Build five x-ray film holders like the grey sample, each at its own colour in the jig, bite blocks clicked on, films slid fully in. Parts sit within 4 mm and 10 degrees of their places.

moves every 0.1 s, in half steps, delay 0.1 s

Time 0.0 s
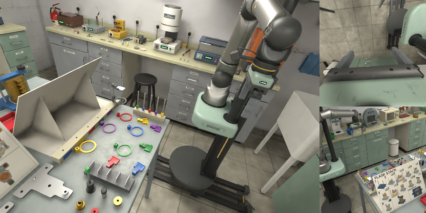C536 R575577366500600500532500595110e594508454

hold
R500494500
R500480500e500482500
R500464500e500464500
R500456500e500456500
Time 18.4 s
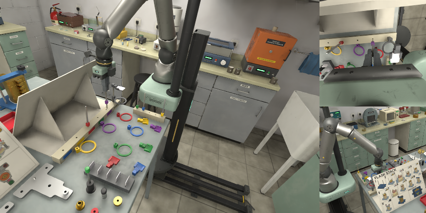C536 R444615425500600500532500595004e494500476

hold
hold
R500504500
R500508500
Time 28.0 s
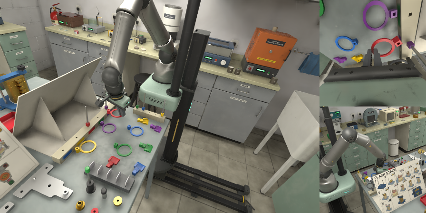C536 R467637411515597521418500557006e474516459

R474422416497522501500
R464430413497524501500
R455438417498522499500
R446456437498516499500
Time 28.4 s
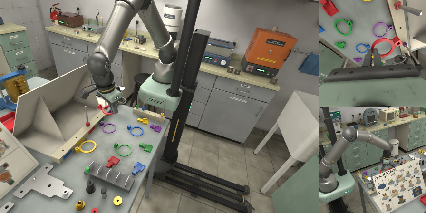C536 R461620393517597517428501569006e475517457

R444474459497510501500
R453488483
R467500498
R485502502
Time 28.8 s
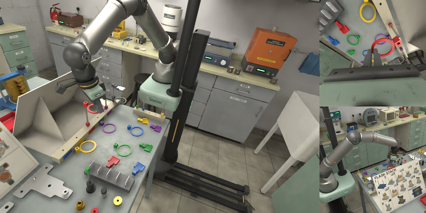C536 R449613383519597514434502575006e471523452

R496502501
hold
hold
R503502503501504498500
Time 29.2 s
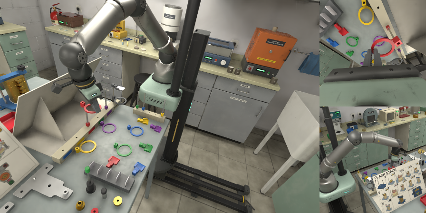C536 R447614383519597514434502575006e470523452

R507502504501506498500
R505504504501504498500
R502506501
R500510500
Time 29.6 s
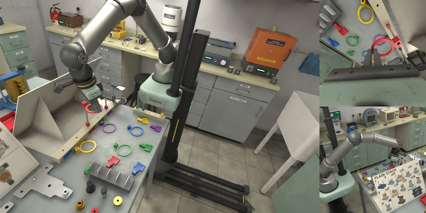C536 R448614384520597514436502577006e470523453

R500512500
hold
hold
hold
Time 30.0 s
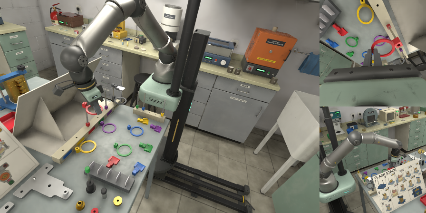C536 R448616384520597514436502577006e470524452

R500494500
R500488500
R500486500
R502486501
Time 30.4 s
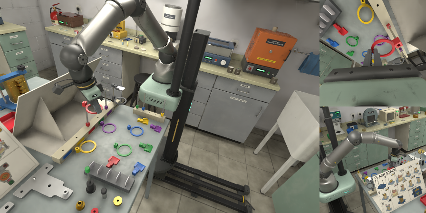C536 R448614384520597514436502577006e470523453

R510492509
R520496517
R523498520
R523500520
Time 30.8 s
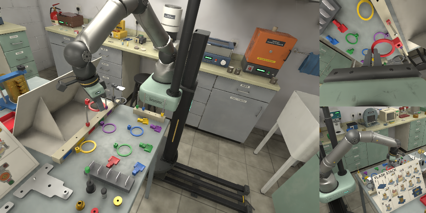C536 R451613387520597514436502577006e472521455

R513500512
hold
R500500500
hold
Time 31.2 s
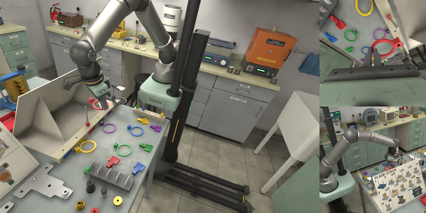C536 R454613389520597514436502577006e473518457

R501500498500502500500
R494500494499506497500
R487500488497508495500
R482502484498512493500
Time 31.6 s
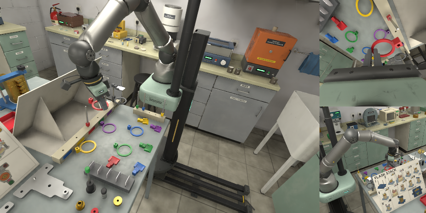C536 R453613388522597513438504579006e473518456

R479502481497514491500
R482500484496512492500
R487500489497508495500
R492502493499506496500
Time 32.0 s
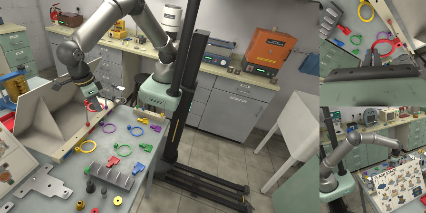C536 R449613384528596508446509584006e469522455

R495506496
R499506497
R501506498
R500510500
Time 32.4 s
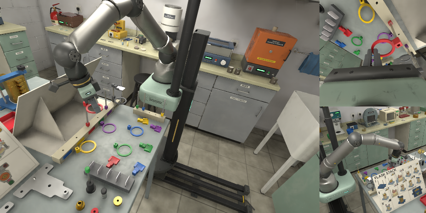C536 R448614383530595508448510585006e467524454

R500512500
R500508500
hold
hold
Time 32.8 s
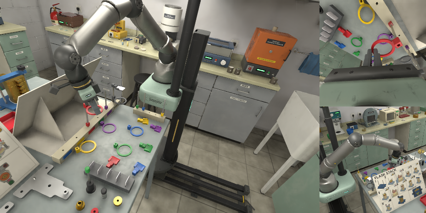C536 R448616383530595508448510585006e467525454

hold
R501516498502500501500
R500532494504500501500
R500544494504500501500
R499550496504500501500
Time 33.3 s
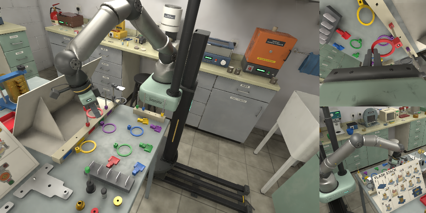C536 R448621382530595510448508585006e466527452

R500552500
R500546500
R500536500
R498528499
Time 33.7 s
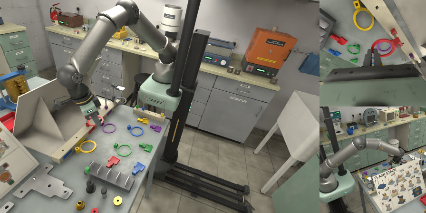C536 R448631382529595511448506585006e464532449

R498518499
R500508500
hold
R500502500
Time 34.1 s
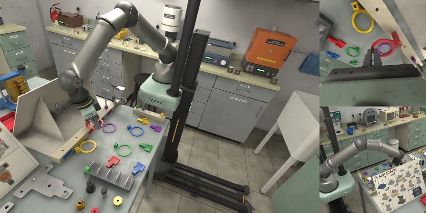C536 R448635382529595511448506585006e463534447

hold
R500500500
R500500500500500500513
hold
hold
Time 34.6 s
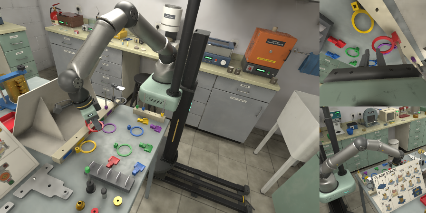C536 R448635382529595511448506585019e463534447

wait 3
R512490508
R524480516
R532474525499502502500
R534474532499506502500
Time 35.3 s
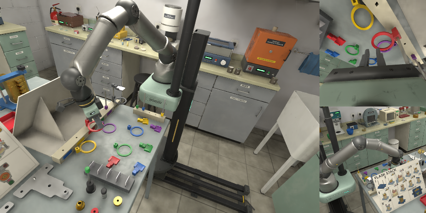C536 R450633384529595511448506585019e465531449

R530480532498524506500
R522488530498546514500
R511500531500566521500
R501508532500578525500
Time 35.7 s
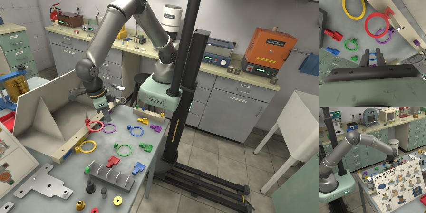C536 R457629391525597504465505593019e472519456

R489518530502580526500
R483524528505574523500
R478526523507560517500
R475528519507542513500
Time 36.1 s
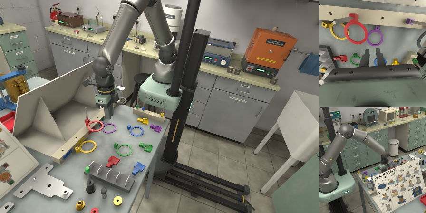C536 R455632397506600497522501597019e483512457

R469536520504522508500
R464540520
R470534516
R481522509
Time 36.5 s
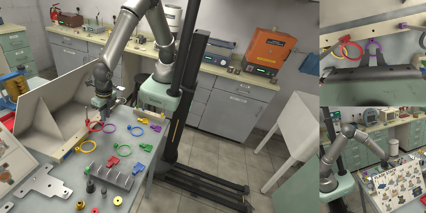C536 R448640402500600500542500591019e483515454

R491512503
hold
hold
hold
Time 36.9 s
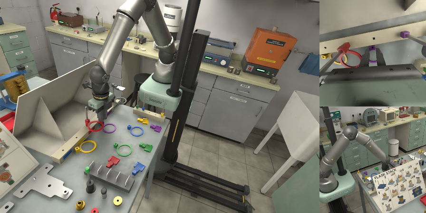C536 R445643403500600500541500591019e480516453

R500510500
R500522500
R500526500
R500524500
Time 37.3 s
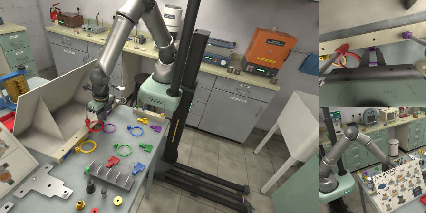C536 R445646403500600500541500591019e479518452

R500516500
R501510498
hold
R500500500
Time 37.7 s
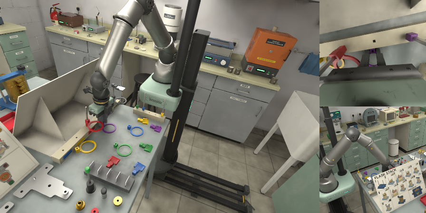C536 R446649403500600500541500591019e478520450

R499500502500500500482
R500500500
hold
R500500500
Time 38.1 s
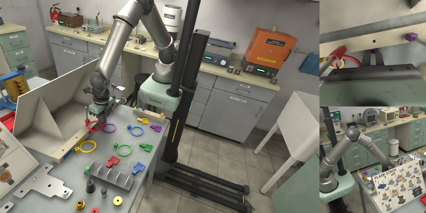C536 R446649403500600500541500591013e478520450

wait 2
R500484500
R500468500
R502468501
R501476503
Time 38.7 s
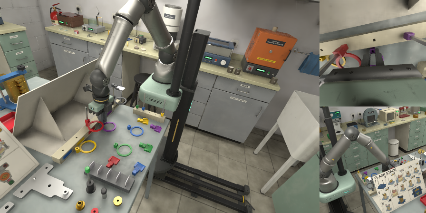C536 R446646403500600500541501591013e479518451

R506488508
R510494516
R513492519
R516482522
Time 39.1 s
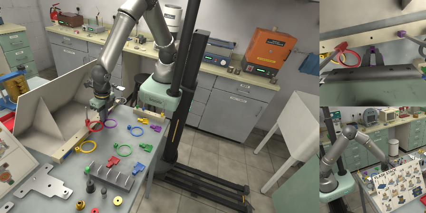C536 R447642405500600500541500591013e481515454

R524460531500498500500
R534436540503494499500
R532416544503492499500
R524408543501490498500
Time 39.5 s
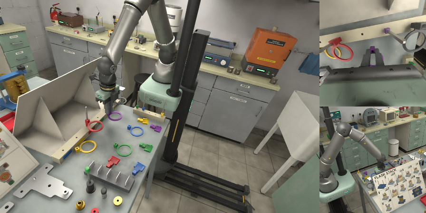C536 R452634412500600500539500592013e487508462

R506412542501490498500
R486424538502492501500
R465452531502494501500
R454476525
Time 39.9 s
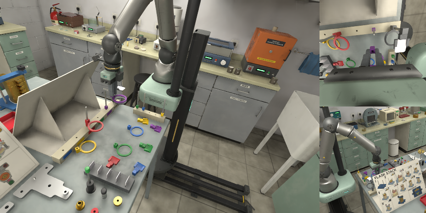C536 R454615421500600500533500594013e496499477

R459494517
R474500511
R488502505
hold
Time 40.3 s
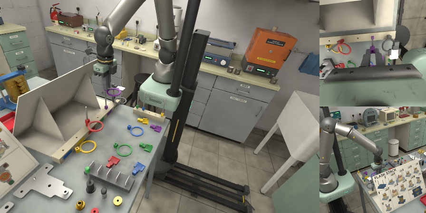C536 R446612425500600501532499595013e494499478

hold
hold
R500504500500498500500
R500508500
R500512500498500499500
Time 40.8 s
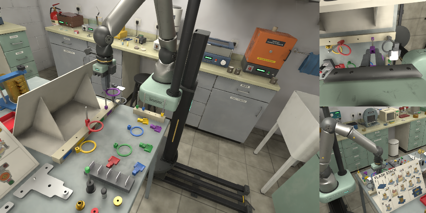C536 R445612425500600501531500595013e494499478

R500514500
hold
hold
R500500500
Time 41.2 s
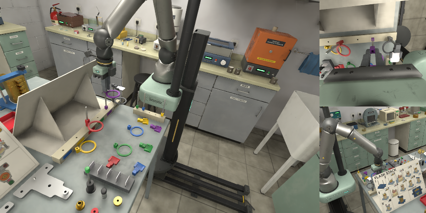C536 R445614425500600500531500595013e493499478

hold
R500504500
R502514501
R504528499501500503500
R503544499501500504500
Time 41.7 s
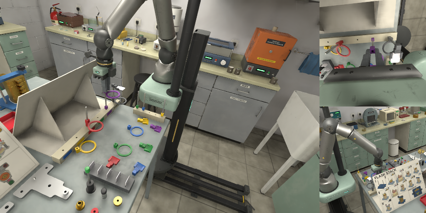C536 R445616425500600500531500595013e492500477

R500554500
R499560502
R500556500
R500544500
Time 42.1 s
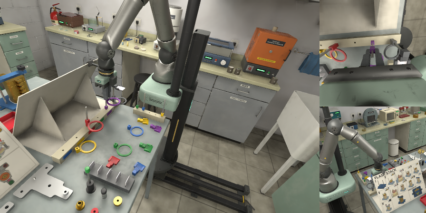C536 R446627425498600500531500595013e488503472

R500532500
R500520500
R500512500
hold
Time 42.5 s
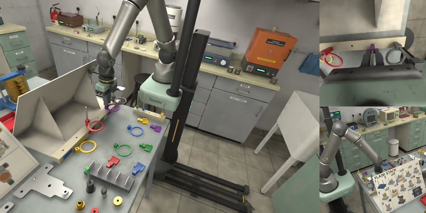C536 R445635425498600500531501595013e484506468

hold
hold
R500500500500500500511
hold
hold
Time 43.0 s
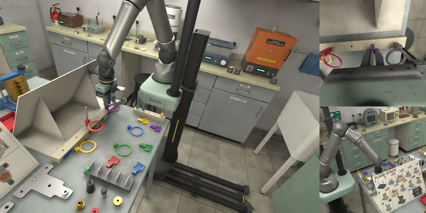C536 R446636425498600500531501595015e484506467

hold
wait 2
R509484497
R521464492500500500494
R537434489
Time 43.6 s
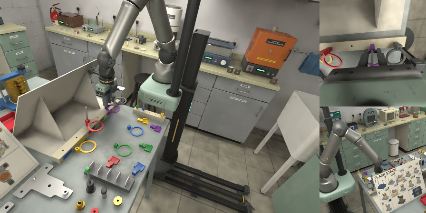C536 R446635425498600500531501595024e485505468

R547408485
R550388486
R548380488
R537378495501502498500
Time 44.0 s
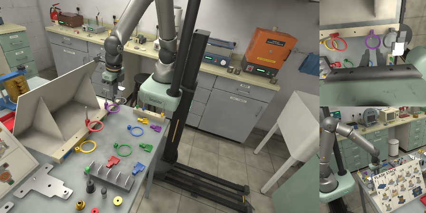C536 R456615422498600500531501595018e498498478

R527386502
R519408512
R516438522501500498500
R521484532
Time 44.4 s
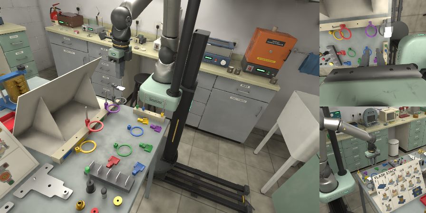C536 R463591422498600500532501595018e509493490

R532528537501500498500
R551566537501500498500
R565590535
R562586528
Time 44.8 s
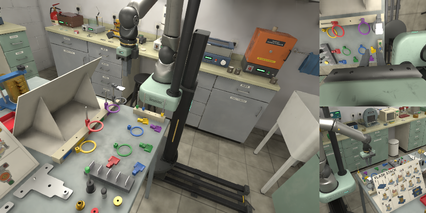C536 R470595430499600500532500595018e514492496

R552570521
R536550511
R523530507
R511514504
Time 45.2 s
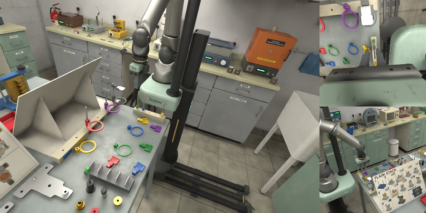C536 R482611434499600500532500595018e514492495

hold
hold
hold
R498510499
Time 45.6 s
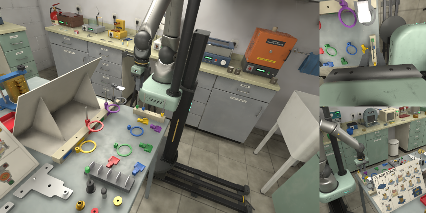C536 R483613435500600500532500595018e514492494

R498520499
R500530500
R500534500
R500532500
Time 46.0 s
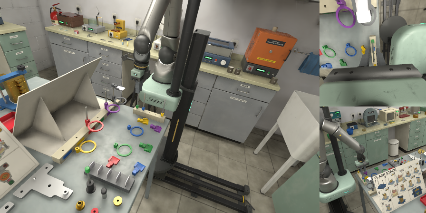C536 R483618435500600500532500595018e512493491

R500526500
R500516500
R500508500
R500504500
